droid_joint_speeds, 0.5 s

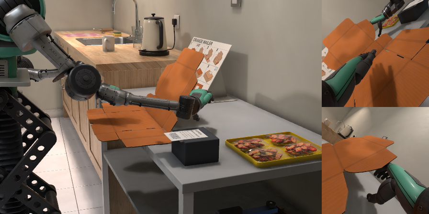R joints 38 20 -17 46 116 -50 -99, 652 -170 846, 47 53 -70, 47 52 71, 60, tips 15 9 124, 21 84 125, 4 84 125, -12 85 122, -27 87 109. L joints 1 26 -46 121 -13 -57 38, 381 11 809, 23 -8 -97, -91 34 -24, 29, tips 58 -103 74, 27 -141 100, 4 -153 102, -17 -144 98, -39 -119 90. Torso joints 299. Base. Camera 35 -1487 1249, 32 91 -26, 94 -33 0

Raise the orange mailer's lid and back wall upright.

[-0.08, 0.02, -0.01, 0.16, 0.00, 0.00, 0.06, 0.37, 0.000, 0.000, 0.000, 0.000, 0.000, 0.000, 0.000, 0.000, 0.000, 0.000, 0.000, 0.000, 0.000, 0.000, 0.000, -0.07, -0.01, -0.04, -0.42, -0.20, 0.45, 0.18, 0.69, 0.000, 0.000, 0.000, 0.001, -0.004, -0.004, 0.000, 0.000, 0.000, 0.000, 0.000, 0.000, -0.001, -0.003, -0.005, -0.001, 0.000, 0.000, 0.000]
